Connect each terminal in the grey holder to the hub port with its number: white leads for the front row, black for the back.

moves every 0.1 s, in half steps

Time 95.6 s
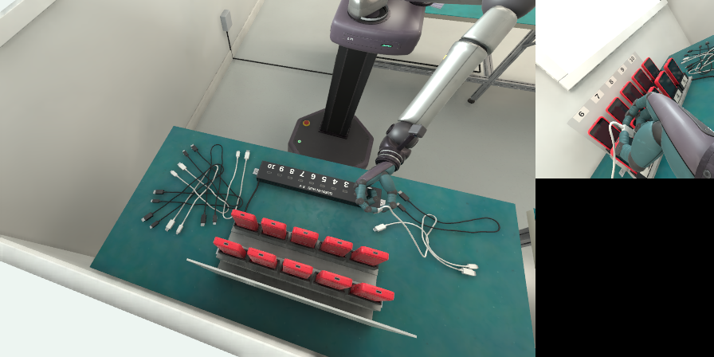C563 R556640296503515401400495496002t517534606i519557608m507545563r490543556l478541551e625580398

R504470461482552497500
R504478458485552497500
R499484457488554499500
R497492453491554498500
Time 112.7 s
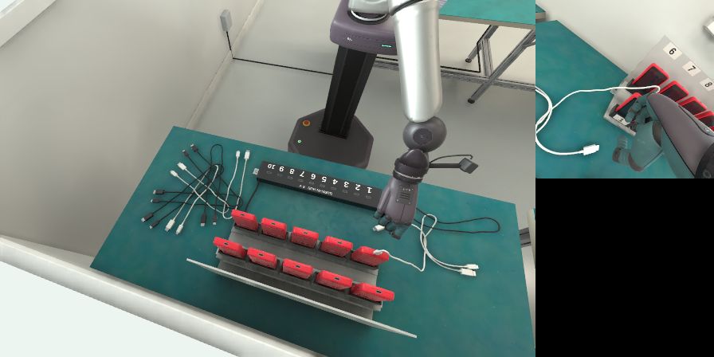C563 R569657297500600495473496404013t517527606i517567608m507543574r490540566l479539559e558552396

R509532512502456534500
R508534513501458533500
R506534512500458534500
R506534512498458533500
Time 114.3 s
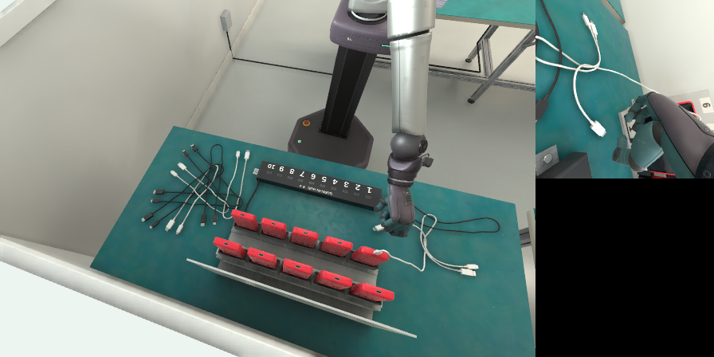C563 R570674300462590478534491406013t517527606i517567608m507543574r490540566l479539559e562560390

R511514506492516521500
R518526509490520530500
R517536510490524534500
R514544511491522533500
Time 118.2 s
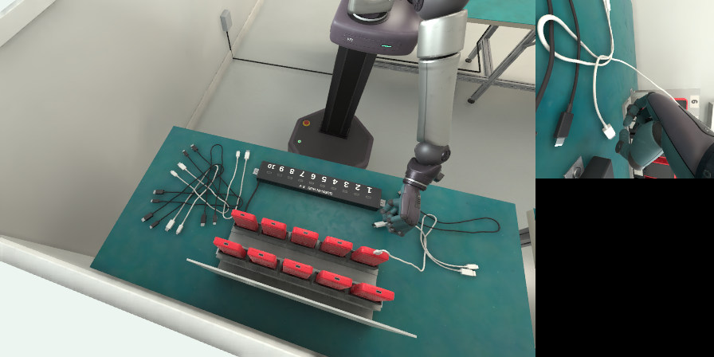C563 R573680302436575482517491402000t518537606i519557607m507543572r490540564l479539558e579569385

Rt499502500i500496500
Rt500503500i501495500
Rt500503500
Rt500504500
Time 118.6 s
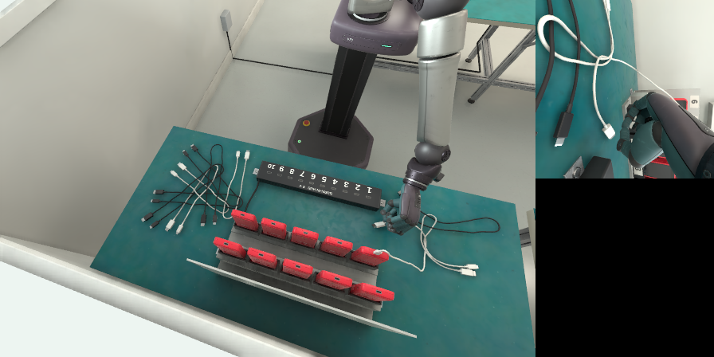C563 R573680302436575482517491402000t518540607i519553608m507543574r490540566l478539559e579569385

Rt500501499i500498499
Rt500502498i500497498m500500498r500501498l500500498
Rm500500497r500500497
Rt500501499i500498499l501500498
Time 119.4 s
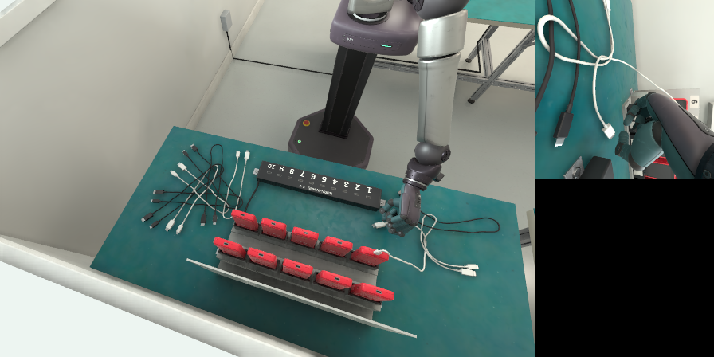C563 R573680302436575482517491402006t517532607i518562608m506543573r490540565l479539559e579569385

Rr500500501
Rt500497500i500502500
hold
R499500504497504500500t500500499
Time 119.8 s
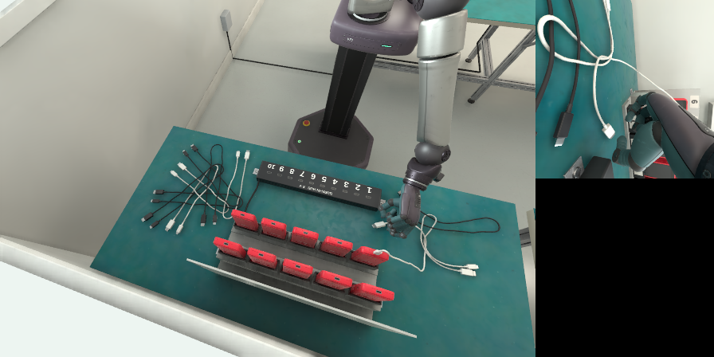C563 R573680302436575482517491402015t517526607i517568608m506543574r490540566l479539559e579569385

R498508506490510497500
R498516509482518497500
R497526510480522497500
R498532509481520499500
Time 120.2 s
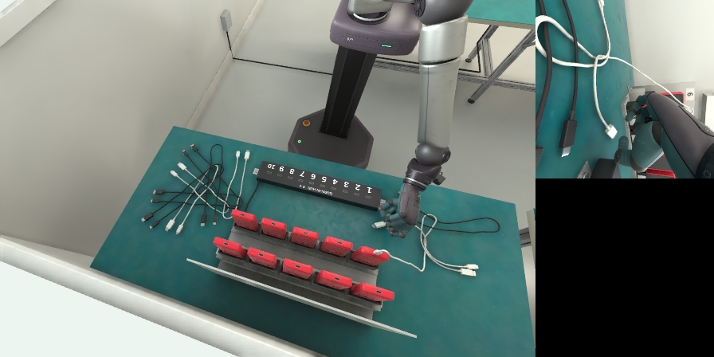C563 R573681303436574482509483402014t514527606i517568608m506543574r490540566l479539559e581571385

R497540510
R496542509t505504501i500495500
hold
R490534507496502499500i500495500
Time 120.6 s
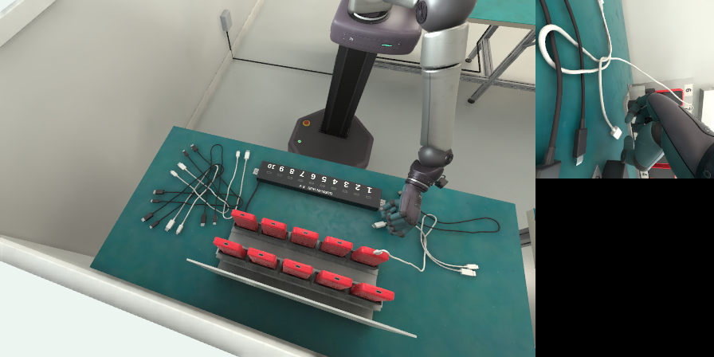C563 R575685304435574484504482402008t513531606i518564608m506543574r490540566l479539559e583575384

Rt511501501i501495500
Rt502501500i501495500
Ri501495500
Rt499498500i500499499
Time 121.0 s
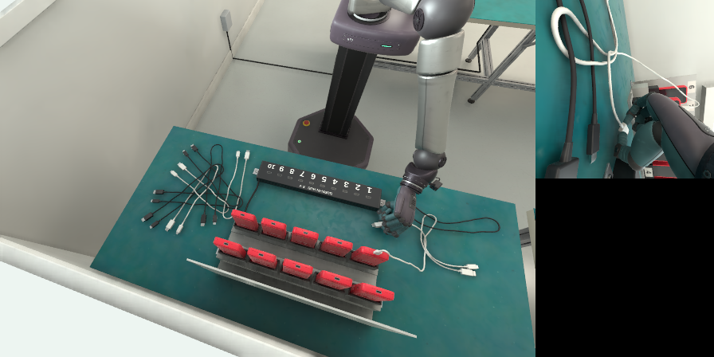C563 R573687303435574482503479402005t519532606i518560609m506543574r490540566l479539559e583578383

Rt499501499i500497498m500500499r500500499l500500499
Rt499504498i500495497m500500497r500500497l500500497
Rl501500497
Rt500505498i501494497m500500497r500500497
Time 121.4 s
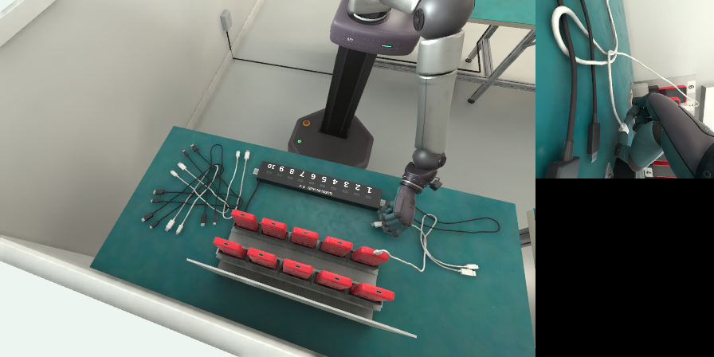C563 R573687303435574482504479402004t518533606i518560608m506543571r491540563l479539556e583578383

Rm500500497r500500497l501501498
Rt500504499i501494498m500500497l500500498
Rt499502499i501496498m500500497r500500497l500500498
Rt499501499m500500497r499501498l500501498
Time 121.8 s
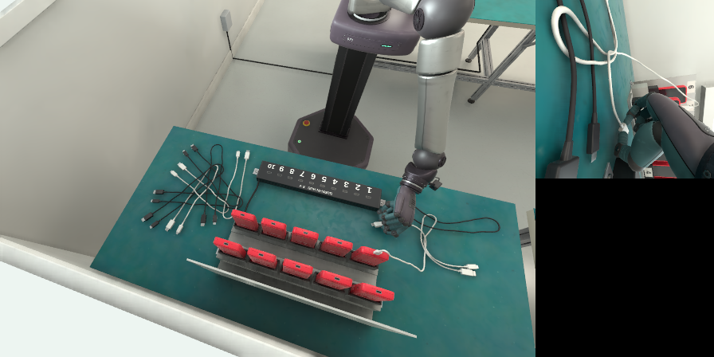C563 R573687303435574482504479402004t518533606i518560608m506543567r491540560l479539554e583577383

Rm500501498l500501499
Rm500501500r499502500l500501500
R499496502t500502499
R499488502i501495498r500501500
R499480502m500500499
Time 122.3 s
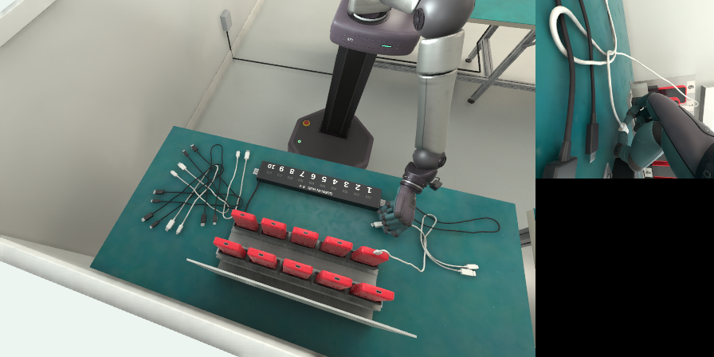C563 R573686303435574482504479402004t519533606i518560608m506544567r490542559l478541554e583577383

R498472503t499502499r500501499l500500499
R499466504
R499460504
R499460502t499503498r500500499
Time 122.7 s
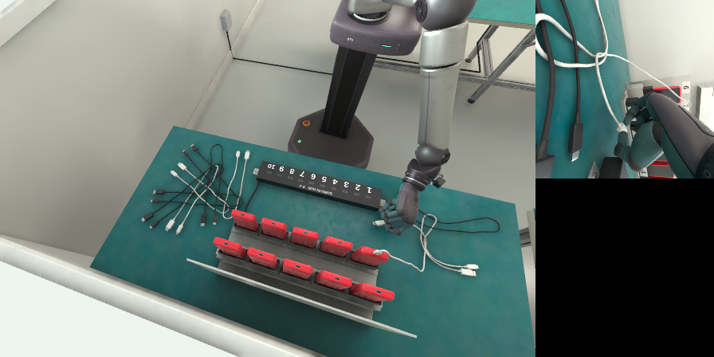C563 R573681304435574482504479402002t518534606i519557607m506544566r490542558l478541553e583574384

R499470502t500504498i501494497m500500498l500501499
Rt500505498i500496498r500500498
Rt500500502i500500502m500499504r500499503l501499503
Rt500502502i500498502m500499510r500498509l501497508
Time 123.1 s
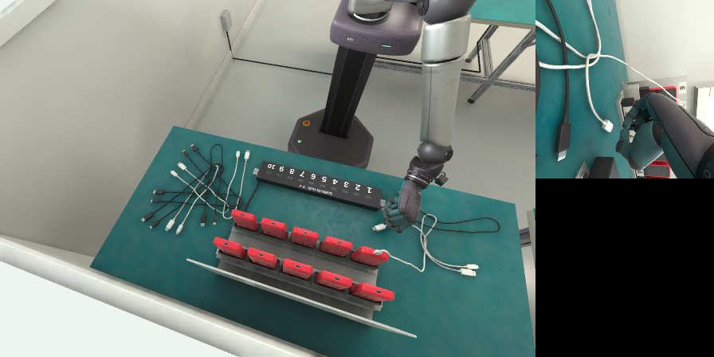C563 R573679303435574482504479402000t518537605i519554607m506543567r490541559l478540554e582571385

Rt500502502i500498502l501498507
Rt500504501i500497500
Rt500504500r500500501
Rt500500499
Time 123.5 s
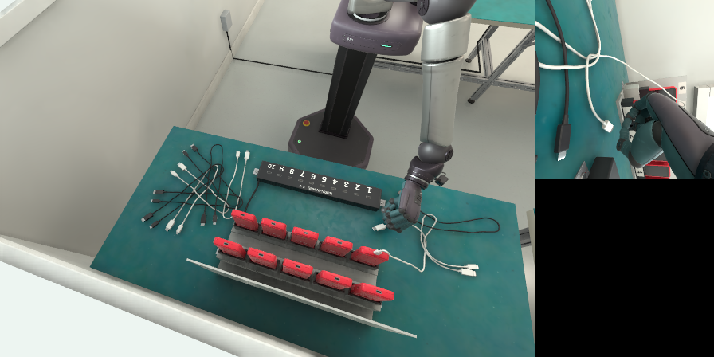C563 R573679303435574482504479402000t518540607i519552608m506543574r490540566l479539560e582571385

Rt500502498i501497498m500500499r500500499l500500499
Rt500500499i500499499
Rt500495502i499507500m500501500
Rt500489501i498514500m500500501r500500501l500500501
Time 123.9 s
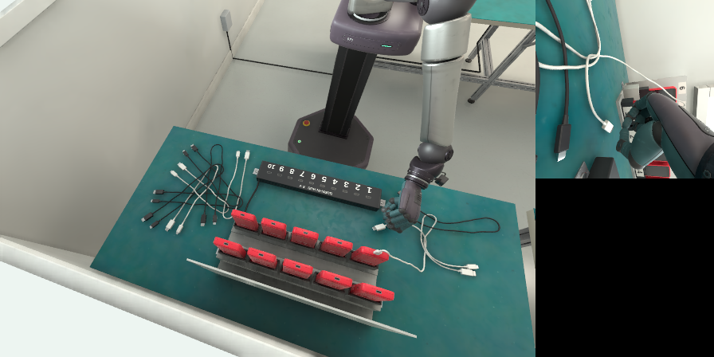C563 R573679303435574482504479402000t518537607i519555608m506544573r490540565l479539559e582571385

Rt499488500i498514500
Ri499509500
hold
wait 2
R497512498505494496500
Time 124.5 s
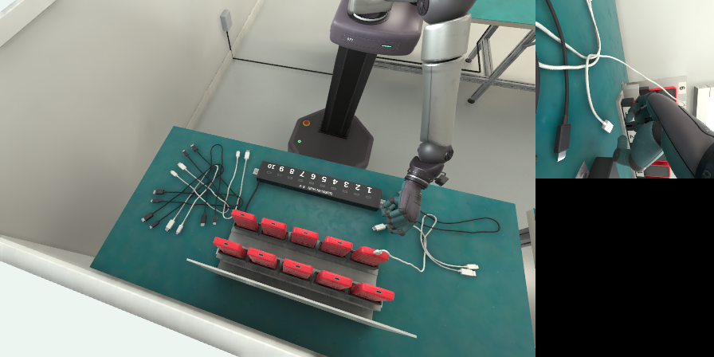C563 R573679303435574482504479402013t517527606i517567608m506543574r490540566l478539560e582571385

R494534491516486492500
R494552488520482490500
R496556489
R488554496t502505500i500495500
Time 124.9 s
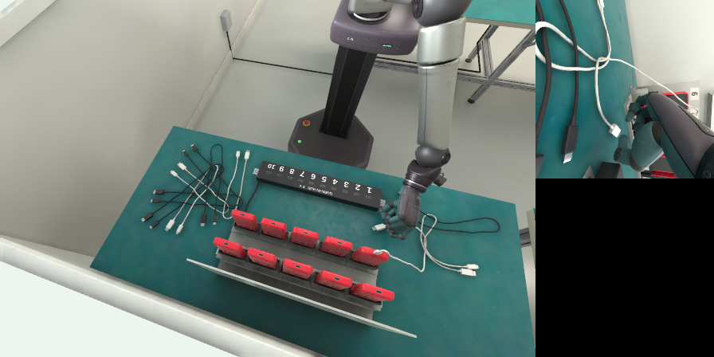C563 R574684302439577484510487401012t517528606i517567608m506543574r490540566l478539560e580573384

R490534500
Ri500495500
Ri501495500
Rt501501501i501495500
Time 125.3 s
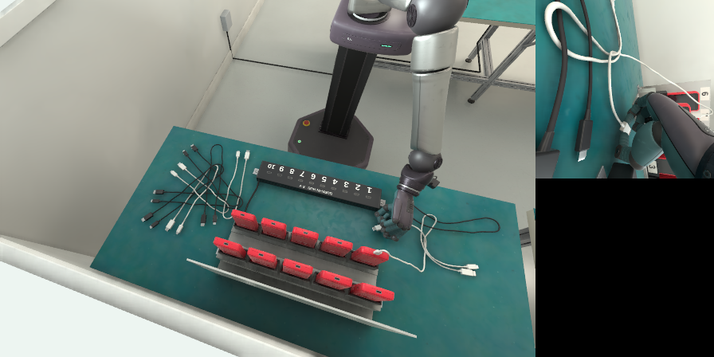C563 R572688301440578484511488401006t516532606i518562608m506543574r490540566l478539560e579576383

Rt501499501i500499500
Rt502500500i500498498m500500499r500500499l500500499
Rt502503499i501496497m500500497r500500497l501500497
hold
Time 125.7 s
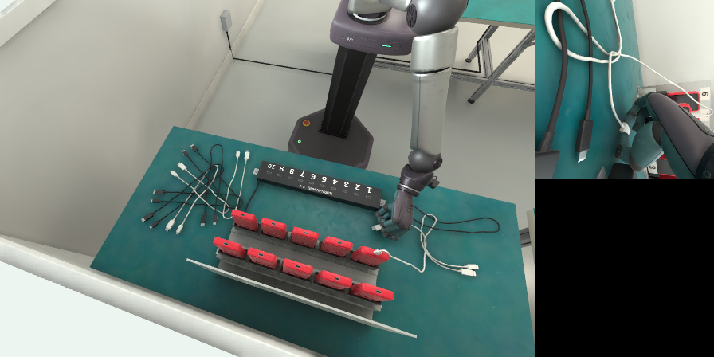C563 R572688301440578483511488401005t516532605i518560608m506543573r490540565l479539559e579576383

Rt502505499i501494498m500500497r500500497l501501497
Rm500500497r500500497l501500497
Rm500500497r500500497l500500498
Ri501494497m500500497r500500497l500500498
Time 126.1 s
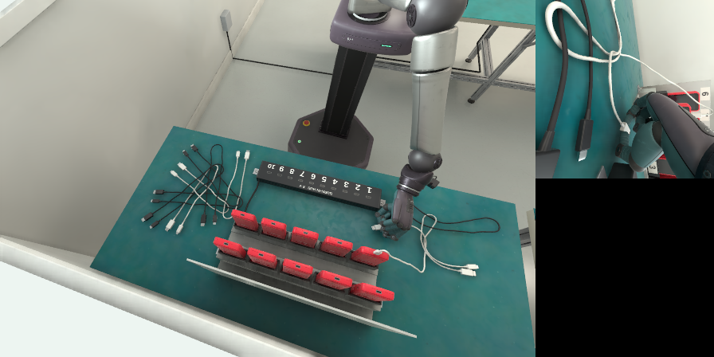C563 R572688301440578483511488401004t516533605i518560609m506543569r490540561l479539555e579576383

Rm500500497r500500497l500500498
hold
R499500502t502505498i501492496m500500497r500501498l500501498
R499492502t502507497i502490494m500501498
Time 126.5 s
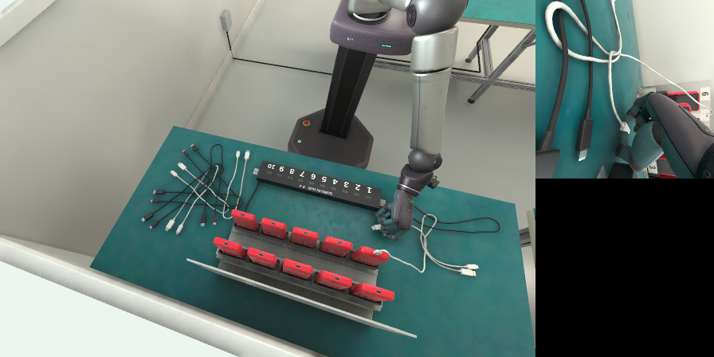C563 R572688301440578483511488401003t516533605i518560609m507543565r490540558l479540553e579576383

R499482502m500501498r500501498
R500472503t502508496i502489494r500501499l500501499
R500464503t501506498i501492496m500501499
R500460503t500503499i501494497r499501499l500501499
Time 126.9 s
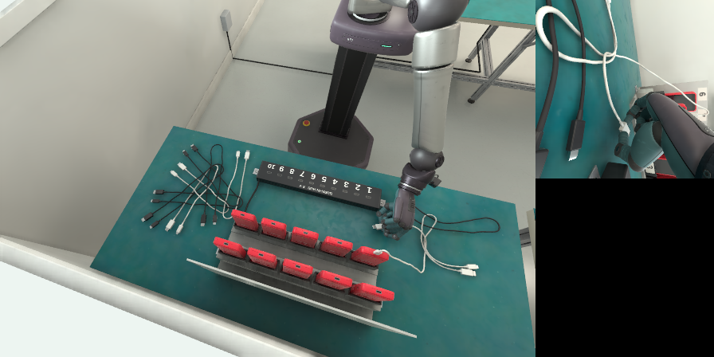C563 R572685301440578483511488401004t518533606i518560608m506545563r490541557l478541551e579573384

R499460502r499502499
R498468503
Rr500501500l500500501
hold
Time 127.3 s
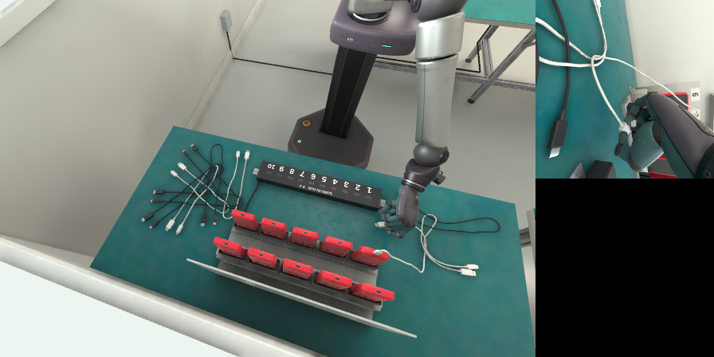C563 R572680301440578483511488401004t518533606i518560608m506545563r490543556l478542551e578569385

hold
hold
R499482504502510491500t500504498l501500500
R500466507503520482500t500505498i501493497
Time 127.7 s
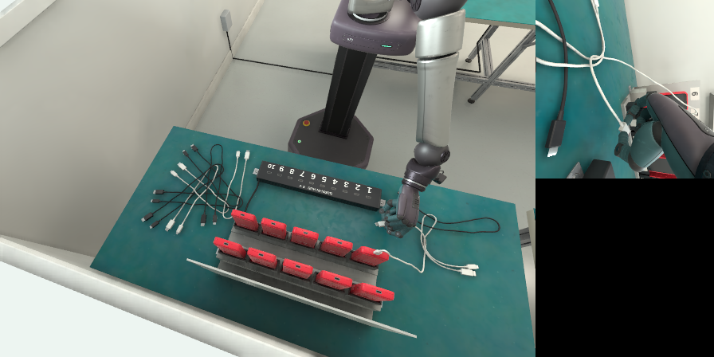C563 R572679301441579485509488401004t518533606i518560608m506545563r490543556l478542552e578569385

R498458509503530472500
R496458509501536468500l500500499
R494464511499538464500i501493496
R493464510497540463500
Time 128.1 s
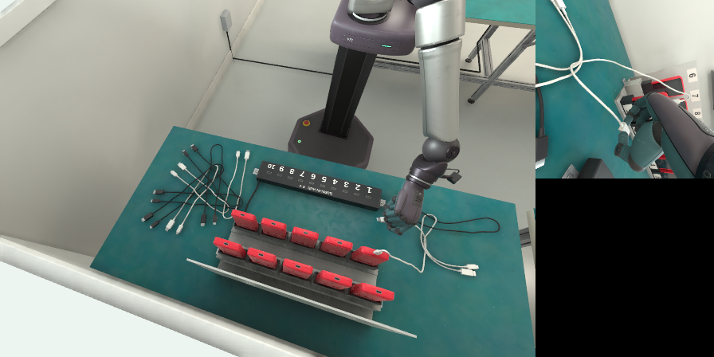C563 R572674303453588495489488401004t518533606i518560609m506545563r490543556l478542551e575564387

R493466512497540463500
R493466512494540464500
R493468512492540464500
R492470514490540466500
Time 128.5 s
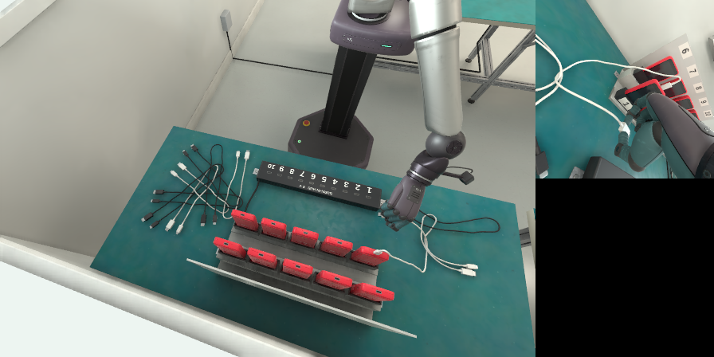C563 R572669305470595500467489406004t518533606i518560609m506545563r490543556l478542551e570560389

R491470516488540466500
R493472517487540468500
R490472517484540468500
R491474518484540468500
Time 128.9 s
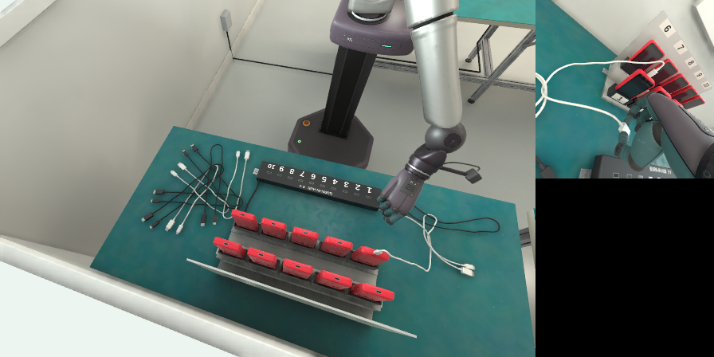C563 R572665307486599498446490416004t518533606i518560609m506545563r490543556l478542551e566556392

R490476520481540469500
R490476520480540470500
R491478523477540473500
R491478523476540475500
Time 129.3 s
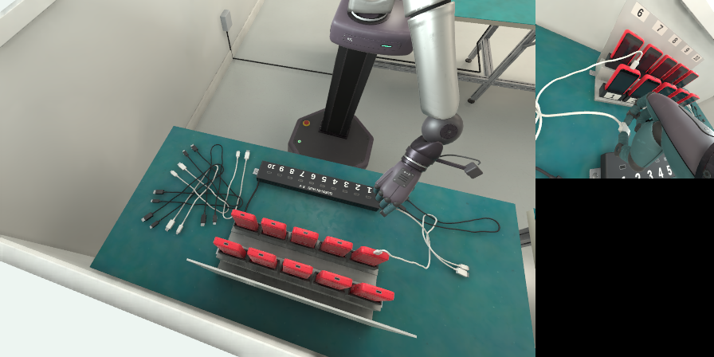C563 R571662309500599488429492430004t518533606i518560609m506545563r490543556l478542551e564552394

R489480524475540477500
R489482524473540475500
R489484524472540477500
R491486526471542479500
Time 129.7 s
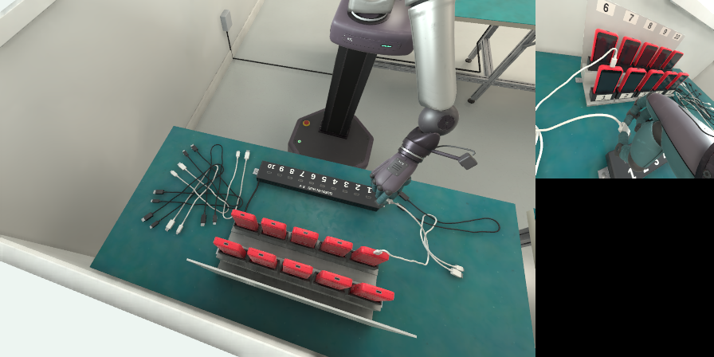C563 R570660312508596474415493448004t518533606i518560609m506545563r490543556l478542551e564548397

R494486525469542482500
R493490527469542485500
R494490525468540486500
R494494525467540488500
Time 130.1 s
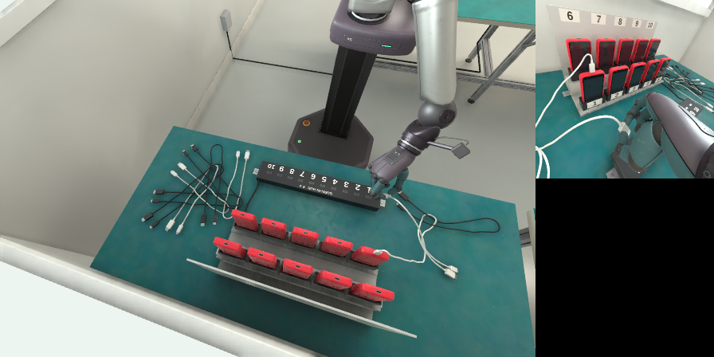C563 R569658315508590457405494469004t518533606i518560609m506545563r490543556l478542551e566546398

R495496526466540490500
R494500525464542491500
R495502526464542491500
R495504524465542494500t499505497
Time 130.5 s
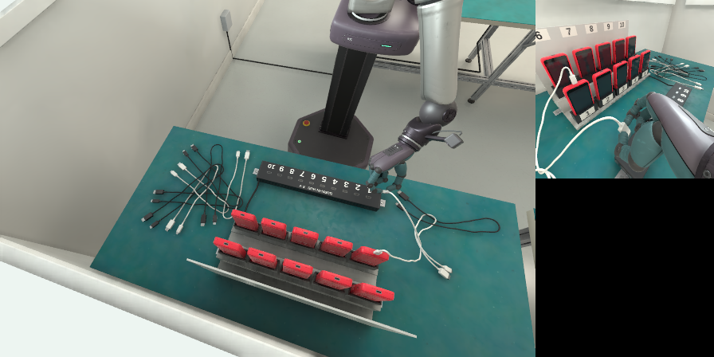C563 R568658317501580440401495491004t518533606i518560609m506545563r490543556l478542551e570547397

R497508525465540497500
R498512523464540498500
R497514520464540501500
R499518519465540504500
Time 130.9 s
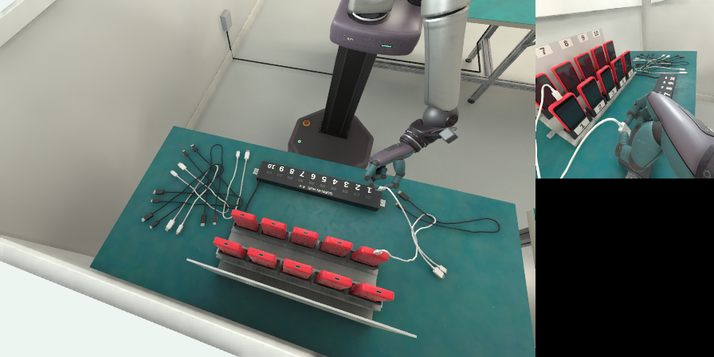C563 R567659320488568428401496513004t517533606i518560609m506545563r490543556l478542551e575552394

R497532520468538503500
R496546522472532504500
R496560519480522503500
R497562515
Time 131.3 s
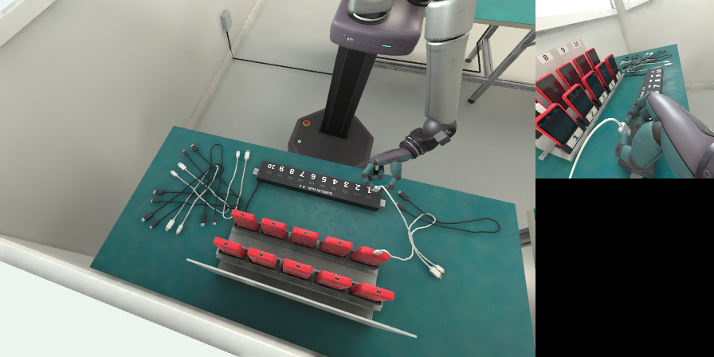C563 R567666322474557422404497529004t517533606i518560609m506545563r490543556l478542551e580561389

R497548510
R498528506
hold
hold
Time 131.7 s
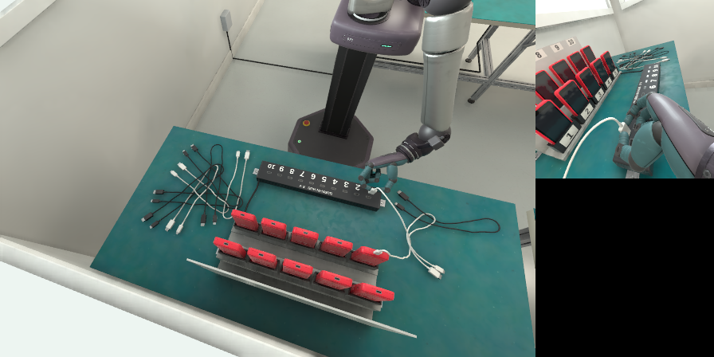C563 R566670323473556422405497530004t517533606i518560609m506545563r490543556l478542551e582567386

hold
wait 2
R499514502494496498500
R500526503490494497500
R499526504491494496500
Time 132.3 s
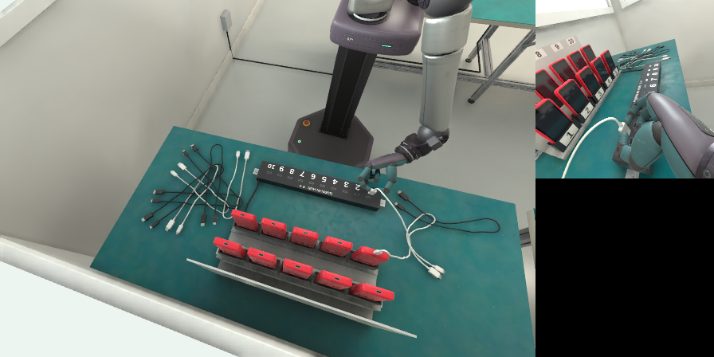C563 R566672323474555420404498529004t517533606i518560609m506545563r490543556l478542551e582568386

R500516503492496497500
hold
hold
hold
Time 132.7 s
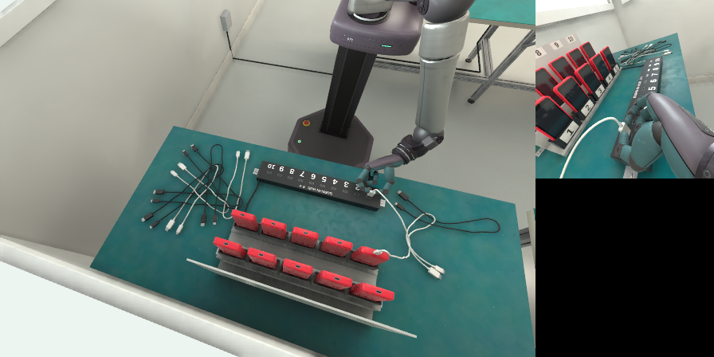C563 R567674323477552418404500528004t517533606i518560609m506545563r490543556l478542551e582570385

hold
R499500502498498499500
R499504502497496500500
hold
R498506503
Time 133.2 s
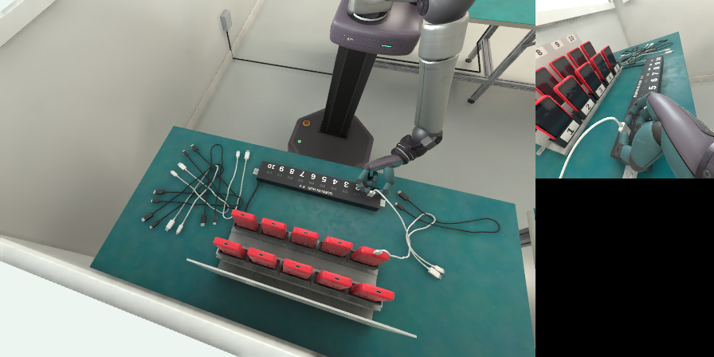C563 R567675323478552417404500526004t517533606i518560609m506545563r490543556l478542551e582570385

hold
R498504503
hold
hold
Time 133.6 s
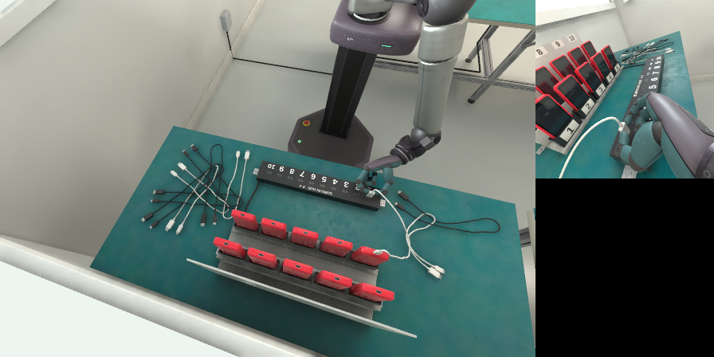C563 R567675323478551417403500526004t517533606i518560609m506545563r490543556l478542551e582571385

hold
Ri502492496
Rt500507497i502491495
R500500503t500508496i502490494
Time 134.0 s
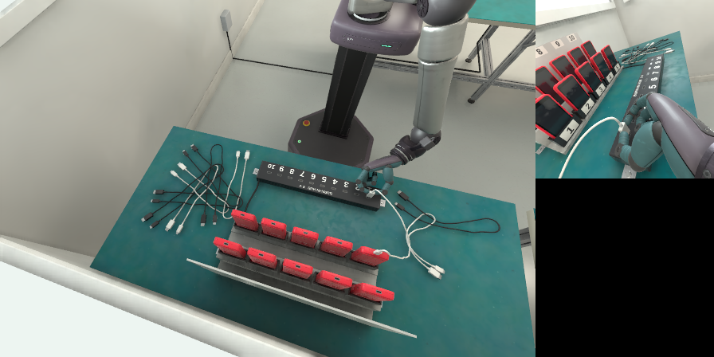C563 R567676323478552417403500526004t517533606i519560609m506545563r490543556l478542551e582571385

Rt499507497i501491495r500500499
Rt499505497i501492496
hold
R499500502t500507496i502491495
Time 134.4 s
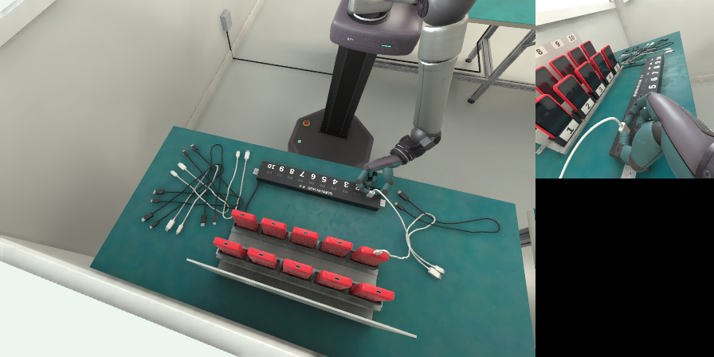C563 R567676323478551417403500526004t516533606i518560609m506545563r490543556l478542550e582571385

Rt500509496i502489494
R499502502t500510495i502488493
R499504502500500503500t501511494i503487492
R500508503t501512494
